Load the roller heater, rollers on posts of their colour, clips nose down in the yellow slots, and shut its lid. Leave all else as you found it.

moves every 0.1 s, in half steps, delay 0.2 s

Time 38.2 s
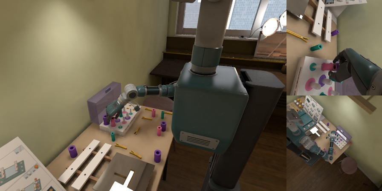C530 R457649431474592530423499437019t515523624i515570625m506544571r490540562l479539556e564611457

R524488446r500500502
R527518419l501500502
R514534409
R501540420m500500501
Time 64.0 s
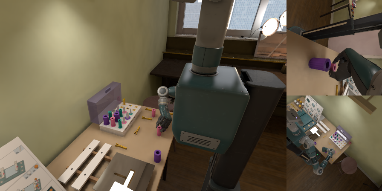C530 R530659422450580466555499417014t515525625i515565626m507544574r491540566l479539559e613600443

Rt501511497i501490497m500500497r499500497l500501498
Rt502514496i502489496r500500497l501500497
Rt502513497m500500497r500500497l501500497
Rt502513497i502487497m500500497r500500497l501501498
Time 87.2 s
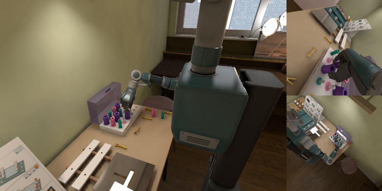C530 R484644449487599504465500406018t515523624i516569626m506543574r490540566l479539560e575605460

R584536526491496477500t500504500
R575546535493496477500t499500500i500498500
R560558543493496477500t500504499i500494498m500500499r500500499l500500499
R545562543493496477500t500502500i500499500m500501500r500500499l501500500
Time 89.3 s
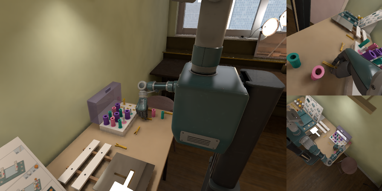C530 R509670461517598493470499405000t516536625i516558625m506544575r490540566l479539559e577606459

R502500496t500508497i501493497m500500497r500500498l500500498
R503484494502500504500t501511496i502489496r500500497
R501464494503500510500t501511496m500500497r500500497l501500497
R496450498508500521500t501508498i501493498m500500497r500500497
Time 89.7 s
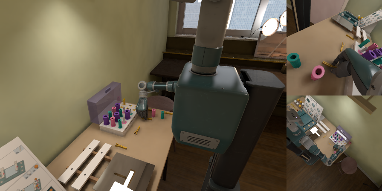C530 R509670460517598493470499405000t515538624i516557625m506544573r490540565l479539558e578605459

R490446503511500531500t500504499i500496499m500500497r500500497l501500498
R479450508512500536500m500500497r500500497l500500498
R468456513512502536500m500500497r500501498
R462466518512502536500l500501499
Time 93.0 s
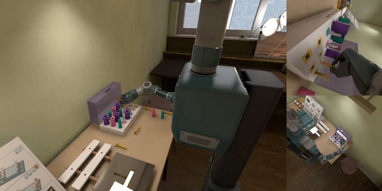C530 R463650484416543534462498408000t515538624i516557625m506544567r490541560l479540554e574625441

R507506495505502509500
R504506496503500506500
R500506498
R498506498
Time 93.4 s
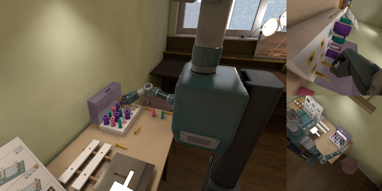C530 R464651484414537535461498408000t515538624i516557625m506544567r490541560l479540554e574628438

R500506498
R504508496
R504506496
hold
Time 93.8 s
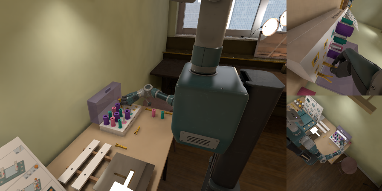C530 R464653484414536535462498408000t515538624i516557625m506544567r490541560l479540554e574628437

hold
hold
hold
hold
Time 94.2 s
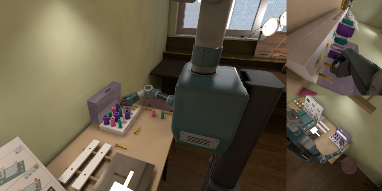C530 R464653483414536535461498408000t515538624i516557625m506544567r490541560l479540554e574628437

R502496498
hold
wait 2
R504504496498500496500
R507510495497500494500t502504498r500501500
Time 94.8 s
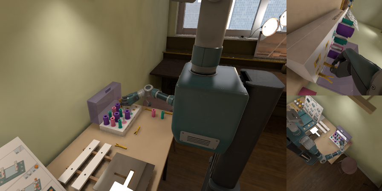C530 R464653484414536535461498408000t515538624i516557625m506544567r490541560l479540554e574628437

R507514495497500492500
R505514494497500492500t501503499i501496499
R502508496t499501500i500499500
R502504498498500496500t499500500i500501500r500499500
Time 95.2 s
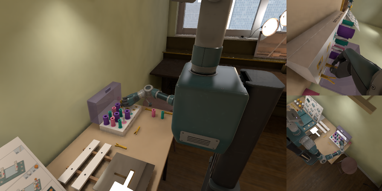C530 R465656483416542534461498408000t516537624i516557625m506544567r490541560l479540554e574627438

Rt499499500i499502500
Rt500498500i500502500
Rt500498500i500503500
Rt500496500i500504500m500500501r500500501l500500501
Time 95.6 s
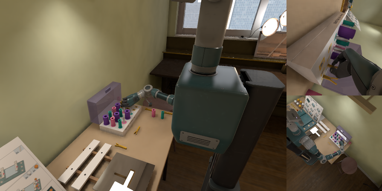C530 R465657483417544534461498408001t515535624i516559626m506544567r491541560l479540554e574627438

Rt500496500m500499503r500500502l500500502
R502496496m500498504
R517486490498502498500t500499500m500499504r500500502l500500502
R538474484496504496500t500498500i499502500m500500503r499500502
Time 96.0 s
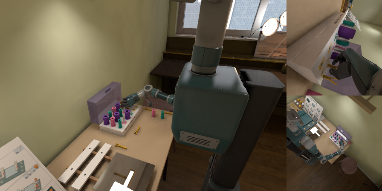C530 R466657483417543534461498408006t515531624i516562626m506543570r491541562l479540556e574627438

R564474483491508487500t500492500i499508500m500500502l500500502
R580482483487510476500t500488500i499511500m500500502r500500502e581466509
R591488482483512470500i500509500m500501502r500500502e587456512
R593492478483512470500t500495500r500500502l500499501e582454505
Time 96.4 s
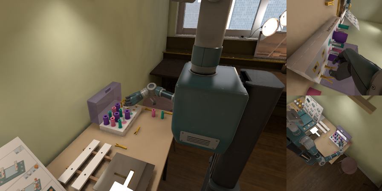C530 R477653480423553535457496410017t515524624i515570626m506543573r490541564l478540558e587624438

R591494474483512470500e577456499
R591494474483514470500
R591496474483514470500l501500501
R590498472481514470500
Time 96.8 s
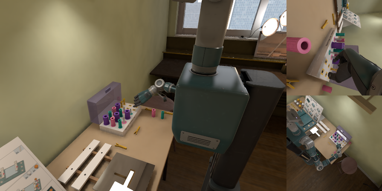C530 R497652476439572534448496415025t515519624i515574626m506544574r490540566l478539559e603614438

R588500470481512470500
R584500471483512470500
R571504476487510474500
R555506480488508481500
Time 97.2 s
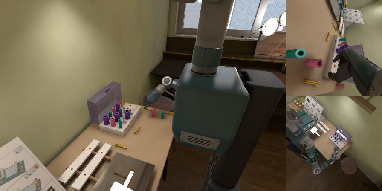C530 R516652471459587529440498420025t515519624i515574626m506544574r490540566l479539560e615606435

R530506487493504489500
hold
hold
hold
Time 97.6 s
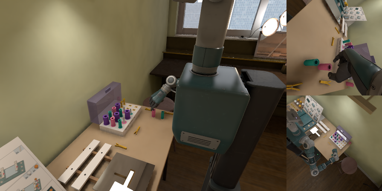C530 R524654468468591526437499423025t515519624i515574626m506544574r490540566l479539560e619604433

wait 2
R498500500
hold
R498500498
hold
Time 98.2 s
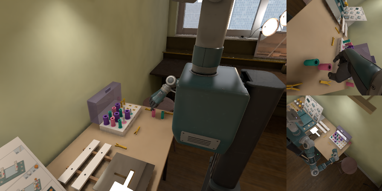C530 R524654468468591525437499423025t515519624i515574626m506544574r490540566l479539560e619604434

hold
R500514498
R498528498t500503500i500497500e496502502
R498530500t500505500i500494500
R498522500t500505500
R500514498500502500500t500505500i500494500
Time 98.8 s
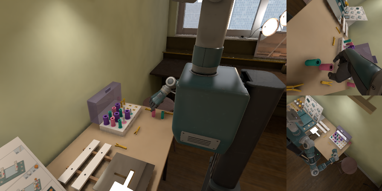C530 R524657468468591525437499423023t515521624i515573626m506544574r490540566l479539560e618604434

Rt500504500i500494500
R500502498t500504500i500494500
Rt500501499i500498499
Rt501505499i501494498m500500499r500500499l500500499
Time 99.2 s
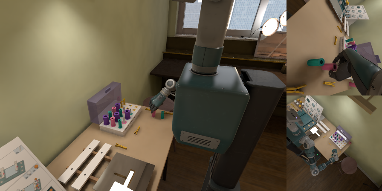C530 R524660468468591526436499423014t515526625i515566626m506544574r490540566l479539560e618605433

Rt501510498i501490497m500500497r500500497l500500497
R496496498t501512497i501489497
R488476501500504500500m500500497r500500497l501500497
R471456505500512500500t501512497i502489497m500500497r500500497
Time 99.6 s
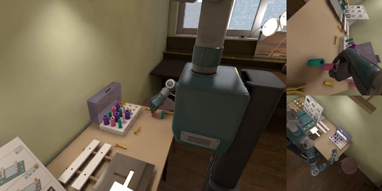C530 R524660468468591526436499423013t515527624i515565625m506544573r490540564l479540558e618605433

R441448509500522498500m500500497l501501498
R410452512500530498500m500500497r500500497l500500498
R392458512500536500500
R386460507500538502500m500500497r500501497l500500498
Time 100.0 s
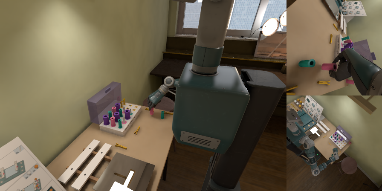C530 R516652470472592529428500430012t515527624i516565625m507544569r490540561l479540555e613604440

R386460497502538502500
R389458487502536500500t500511497m500500497r500501498l500501498e414514549
R392458478500536500500e405526538
R396458474500536502500m500501498r500501499l500501499e397536523
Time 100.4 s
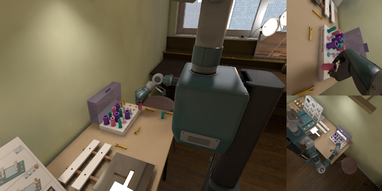C530 R493645471480592535413500451012t515527624i516565625m507544566r490541558l479540553e598604451

R412470476502532502500
R432482480502524502500
R463492488500514502500m500500499r499501499l500501499
R489496495
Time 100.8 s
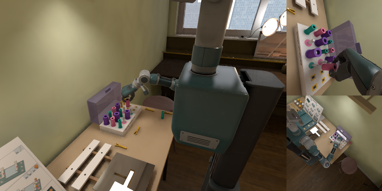C530 R473638467489592539404501471013t515527624i516565625m507545563r490542557l478541551e578611454

hold
hold
hold
hold
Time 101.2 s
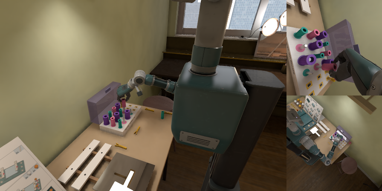C530 R470637466490592539403500475013t515527624i516565625m507545563r490543556l478542551e576612454

R500504498500500502500
R500510498
R502516498500500502500
R502520498
R502530498
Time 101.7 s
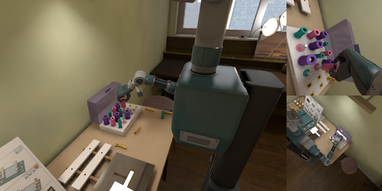C530 R470639466489592538403499475013t515527624i516565625m507545563r490543556l478542551e577613453

R500538498t501508498i501491498
R500540498t500503499i500497499
R500534498t500499500i500501500
R502524496t500499500i500501500
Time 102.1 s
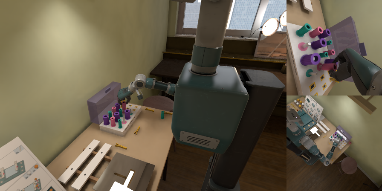C530 R470645466489592538403498475013t515527624i515565625m507545563r490543556l478542551e578615451

R502512496t500498500i500502500
Rt500498500i500502500
Rt500498500i500502500
Rt500499500i500503500m500499503r500499502l501499502
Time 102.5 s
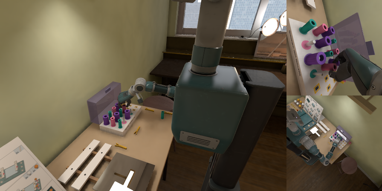C530 R470650466489592538403498475017t515524624i515567625m507545563r490543556l478542551e579616450

Rm500499506r500499504l500499503
R500498498r501497505l501498506
Rm500500506r500499506l500499503
Rm500500506r500500504
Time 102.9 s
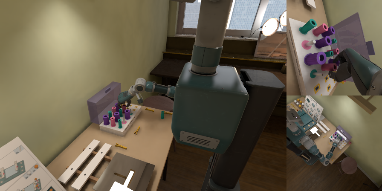C530 R470650466489592538403498475018t515524624i515570625m507544568r490541560l478541554e579616450

Rm500500502r500501503l501499503
Rm499500502r500500502
Rm499500502r500500502
Rm500500502l500500502
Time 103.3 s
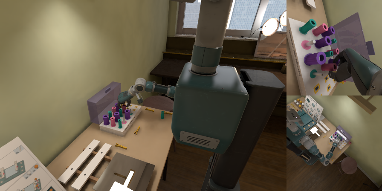C530 R470650466489592538403498475019t515523624i515571625m506544573r490541565l479539558e579616450

Rr500500501l500500501
R502484496
R505462494502502500500
R507452471506508499500t500504501i499495500
R509462435512518497500
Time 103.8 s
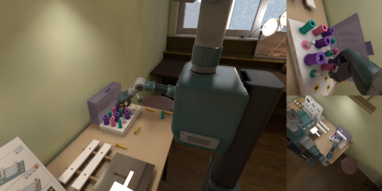C530 R470647466489592539403498476019t515523624i515571625m506544574r490541566l479539559e579615451

R513480403516526498500t500504500i500495500e477552453
R520492392518532498500t501504499i501496499
R532504395518532498500t501508498i502492498m500500498r500500498l500500498
R545516404518532498500t500501500i500498500m499500500r500499500l501500500
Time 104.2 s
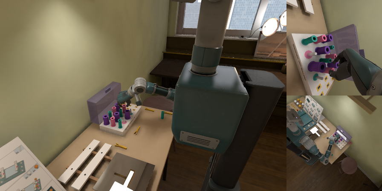C530 R474641450497587549400501491011t515528624i515565625m507544574r490541566l479539559e575624443

R556534416518530498500t500503499i500496499m500500499r500500499l500500499
R563548427520530498500t499497501i499503501m500500501r500500501l500500501
R559562440521530496500i499503501m500500501
R551576457521532496500
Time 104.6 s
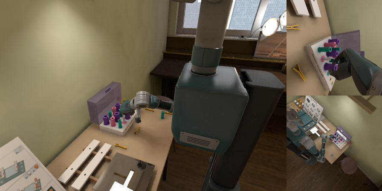C530 R485647433509581558401502513005t515532624i516561624m506544573r490540565l479539559e577633428

R537580474518528498500
R522572484514522498500
R509550493510514499500
R502524496
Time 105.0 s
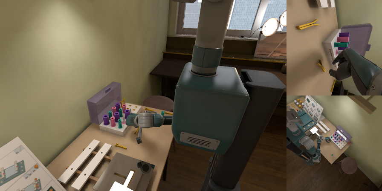C530 R493662427523573565405501533009t515529624i515564626m506543574r490540566l479539559e582637416

hold
hold
R500510500
R500522502500502500500t500504500i500496500
R500524500t500506500i501494500
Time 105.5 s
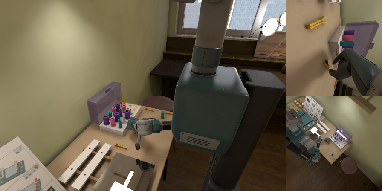C530 R494665427525571565406500535010t515529624i515564626m506543574r490540566l479539559e582637414

R500518498i501494500
R500510498t500505500i501494500
Rt500505500i500494500
R500502498t500505500i501493500
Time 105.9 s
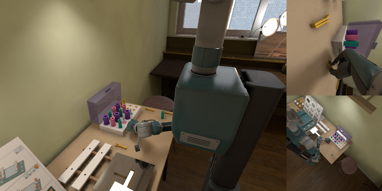C530 R494669427526571565407501536001t515535624i516558626m506543574r490540566l479539559e582637413

Rt501503499i501495498
Rt501507497i501492496m500500498r500500498l500500499
Rt502513495i502489495m500500497r500500497l501500497
R500500500498500500500m500500497r500500497
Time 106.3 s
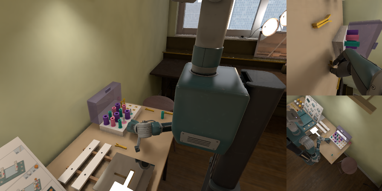C530 R493669427525571565407500536000t514535625i516554626m506543574r490540566l479539559e582637413

R502488502496502504500t502513496i502487495m500500497r500500497l501501497
R503474508495506508500m500500497r500500497
R504466521492512517500t502510497i502489496m500500497r500500497l500500498e509494511
R504468533489518525500t501507498i501492498m500500497r500500497l500500498e515492512
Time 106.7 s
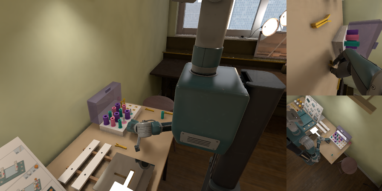C530 R494668428525573564407500537000t515537624i516555626m506544570r490540562l479540556e583637414

R506472539489522529500t501506498i501493498m500500497r500501498e519492508
R505474541489524529500t501506499l500501499e518492502
R505476541489524529500
R503476543489524529500m500500501
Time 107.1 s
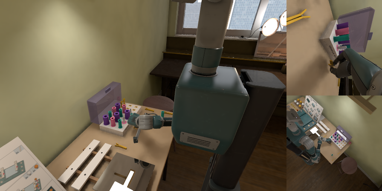C530 R494662435520581555414488549000t515537624i516556626m506544566r490541559l479540553e586636415

R503478541489522529500
R501476542489522529500
R501478542488522531500
R501478542488524531500
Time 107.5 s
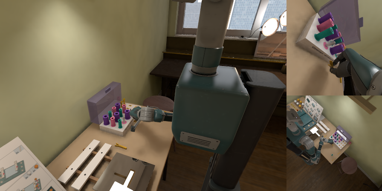C530 R494658443511589544427477564000t515536625i516555626m506544567r490541559l479541553e589635414

R501480542489524529500
R499478542489522529500
R499480542487522529500
R497480542486524531500e494504495
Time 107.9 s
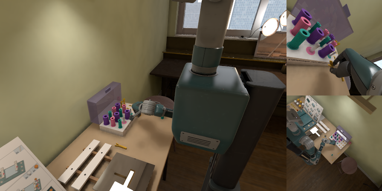C530 R494654452498594535445470578000t515536625i516555626m506544567r490541559l479541553e589635412

R497482542488524531500
R495482542491524529500
R495482542489522529500
R493482542489522529500
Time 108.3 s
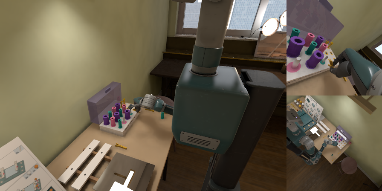C530 R493651461484595528465468588000t515536625i516555626m506544567r490541559l479541553e587637411

R493484542489524529500
R491486541488524531500
R489486541488524531500
R488488539489522529500
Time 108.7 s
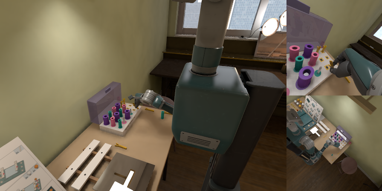C530 R491647470469592523487471595000t515536625i516555626m506544567r490541559l479541553e582639408

R486490539489522529500
R484492538489524529500e464508502
R480494538488524531500e474502519
R480498538488522531500e476500519
